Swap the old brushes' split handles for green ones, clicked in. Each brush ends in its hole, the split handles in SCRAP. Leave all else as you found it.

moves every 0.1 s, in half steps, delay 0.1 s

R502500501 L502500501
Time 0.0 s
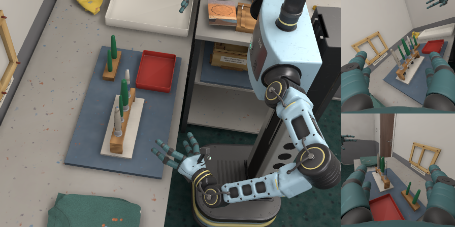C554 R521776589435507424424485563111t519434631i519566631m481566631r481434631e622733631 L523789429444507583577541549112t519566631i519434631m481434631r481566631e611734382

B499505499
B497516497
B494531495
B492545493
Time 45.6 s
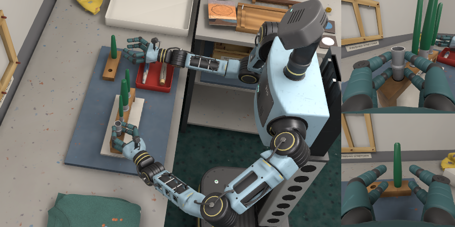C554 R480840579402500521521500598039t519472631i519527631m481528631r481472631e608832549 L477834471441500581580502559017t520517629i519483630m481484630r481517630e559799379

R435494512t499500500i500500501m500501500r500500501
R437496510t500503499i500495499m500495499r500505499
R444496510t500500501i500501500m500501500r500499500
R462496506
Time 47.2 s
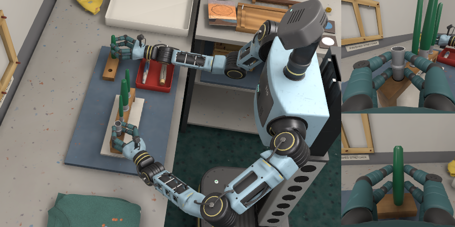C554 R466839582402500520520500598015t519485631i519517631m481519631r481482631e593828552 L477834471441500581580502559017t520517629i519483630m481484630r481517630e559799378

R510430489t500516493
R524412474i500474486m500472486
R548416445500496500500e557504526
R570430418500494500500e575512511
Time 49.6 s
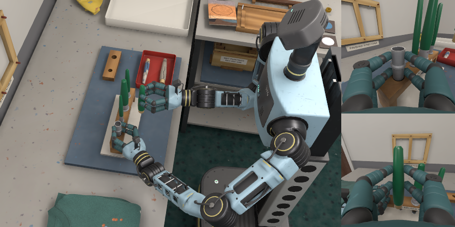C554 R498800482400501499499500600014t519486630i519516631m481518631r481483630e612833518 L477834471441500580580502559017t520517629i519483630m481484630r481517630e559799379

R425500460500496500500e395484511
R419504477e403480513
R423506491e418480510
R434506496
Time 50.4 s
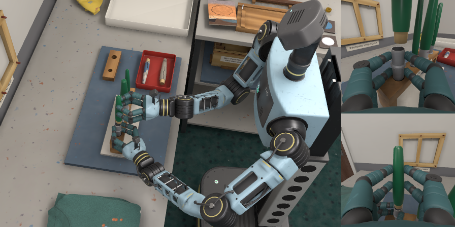C554 R479801472400500497497500600014t519486630i519516631m481518631r481483630e589829520 L477834470441500580580502559017t519517629i519483630m481484630r481517630e559799378

hold
hold
R501500503
hold
R501500504
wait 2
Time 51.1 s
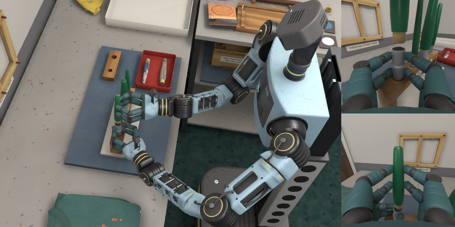C554 R478801472400500496496500600014t519486630i519516631m481518631r481483630e588829520 L477834471441500581581502559017t519517630i519484630m481484630r481517630e559799378

hold
R503502499
R503508497
R503516497t500515494i500473486
R503524499
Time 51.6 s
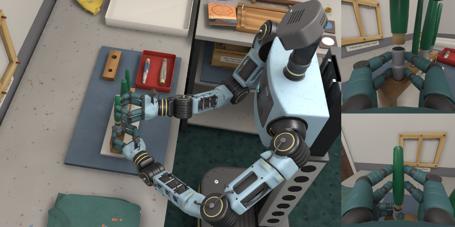C554 R478802472400500496496500600014t519486630i519516631m481518631r481483630e588829520 L477834471441500581580502559017t519517630i519484630m481484630r481517630e559799378

R502528501
R501530503
R501532503
R501532503
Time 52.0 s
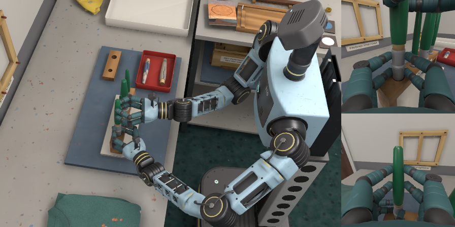C554 R478806472400500496496500600014t519486630i519516631m481518631r481483630e590829520 L477834471441500581581502559017t519517630i519484630m481484630r481517630e559799378

R502532501
R504530501
R504526501501500498500
hold
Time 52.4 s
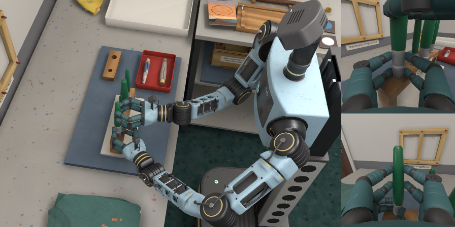C554 R478809472400499496496500600014t519486630i519516631m481518631r481483630e591830520 L477835470441501580580502559017t518517630i519484630m481484630r481517630e559799379

R501518503t500516493i500474487m500473487 Lt500468480i500546463m500546463
hold
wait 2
R503506503
R503496503
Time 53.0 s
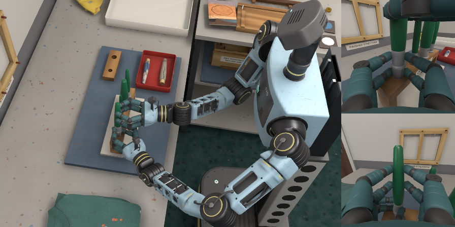C554 R478810472400499496496500600014t519486630i519516631m481518631r481483630e591830520 L477835470441501580580502559017t518517629i519483630m481484630r481517630e559799379

R503488503
R503484503e490496503
R501486503
hold
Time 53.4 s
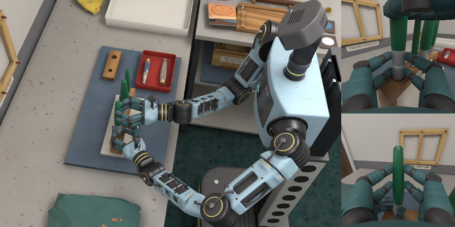C554 R478808472400500496496500600014t519486630i519516631m481518631r481483630e591830520 L477834471441500581581502559017t518517629i519484630m481484630r481517630e559799379

hold
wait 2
L503506499t500482492i500528486m500528486r500472486
L506506496t499500500i500499500m500501500r500501500
R502498501499500497500 L513506486t500502500i500498500m500498500r500502500
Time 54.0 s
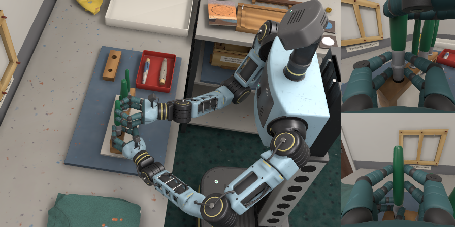C554 R478807472400500496496500600014t519486630i519516631m481518631r481483630e590829520 L477833471441499581581502559018t518517630i519483630m481483630r481518630e559799378

R500500500499500496500 L524506474t500500499i500499500m500499500r500500499
R500510500 L539508452t500501500i500498500m500498500r500501500
R502522501 L552510435501500498500t500504500i500495500m500495500r500504500
R502532501 L559510427t500510501i500490500m500489500r500510501
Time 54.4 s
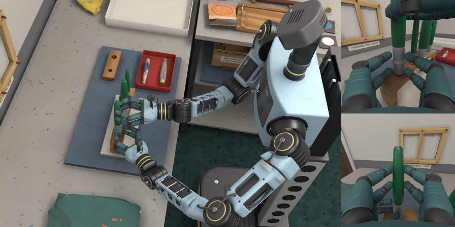C554 R478808472400502496496500600014t519486630i519516631m481518631r481483630e590829520 L480834466441500580580502559023t518519630i519480631m481481631r481520630e561798375

R504538501 L559512425t501509501i500490500m500490500
R503538503 L549510436501502498500t501507501r500507500
R503532503 L538508452r500504500
R501522503 L524504472501502498500m500498500
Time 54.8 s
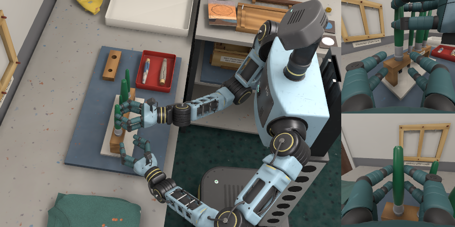C554 R478814472400502496496500600014t519486630i519516631m481518631r481483630e591830520 L488835455441500580580501559043t519529631i519471631m481471631r481529631e568796366

hold
hold
hold
hold
hold
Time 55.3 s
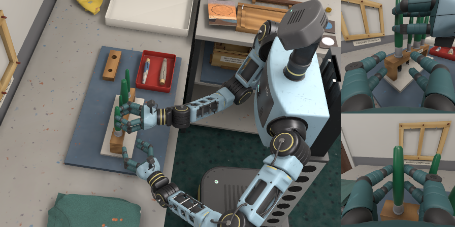C554 R478816472400502496496500600014t519486630i519516631m481518631r481483630e592830521 L490836452441500581581500559045t519530631i519470631m481470631r481530631e570794364

hold
R504496501
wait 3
R504498501t500512495i500480491m500479491r500520491 L509494492t500506500i500494500m500494500r500506500
R508498501t500504499i500493498m500493498r500507498 L517488482t500508500i500492500m500492500r500508500
R525498502t500499500i500501500m500501500r500499500 L524482472
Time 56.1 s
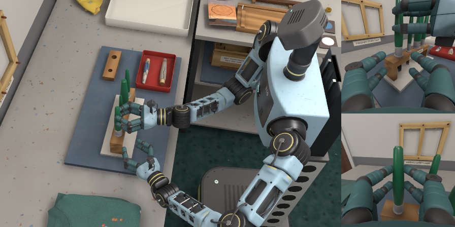C554 R478816472400502496496500600014t519486630i519516631m481518631r481483630e592830520 L490836452441500581581500559047t519532631i519469631m481469631r481531631e570794363

R546496503 L527478469
R574486506t500497500i500502500m500502500r500497500e547516518 L529476465
R595474507t500495500i500505500m500504500r500496500e560516522 L529474465
R609462508t500482501i500517500m500516500r500483500e568516523 L527476469
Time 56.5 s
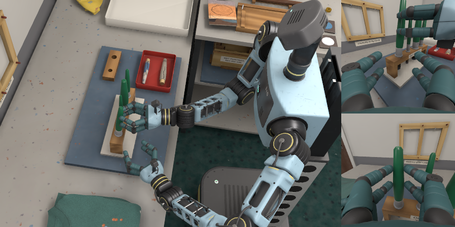C554 R483815472400503496496500600018t519484630i519518631m481520631r481481631e596831521 L494833447441500581581500559060t519538631i519462631m481462631r481538631e574791359

R613458509t500481501i500519500m500517500r500483500e573512521 L525480475
R601462507t500485500e564510516 L518486483
R578470506r500493500
R549480506
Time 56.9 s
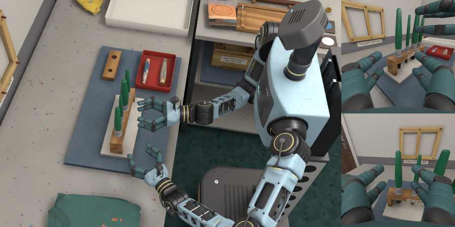C554 R500810472400503496496500600054t519465631i519535631m481535632r481465631e607834525 L498830442441500581581500559060t519538631i519462631m481462631r481538631e578787356

hold
R511496504
R506498502
hold
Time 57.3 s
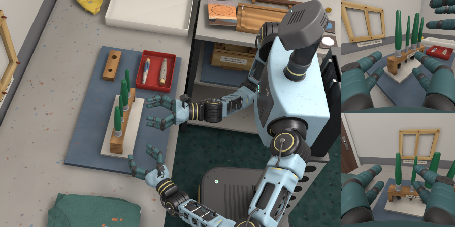C554 R505807473400503496496500600059t519462631i519538631m481538631r481463631e610834526 L498830442441500581581500559060t519538631i519462631m481462631r481538631e578787355

hold
hold
hold
hold
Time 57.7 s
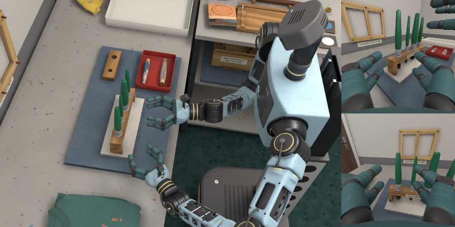C554 R505807473400503496496500600059t519462631i519538631m481538631r481463631e611834526 L498829442441500581581500559060t519538631i519462631m481462631r481538631e578787355

hold
hold
hold
hold
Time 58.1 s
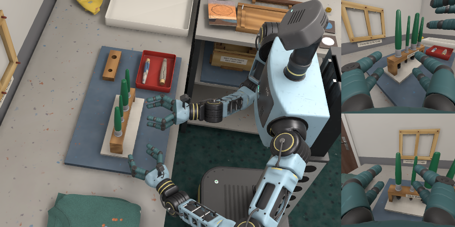C554 R505807473400503496496500600059t519462631i519538631m481538631r481463631e611834526 L498829442441500581581500559060t519538631i519462631m481462631r481538631e578787355

done
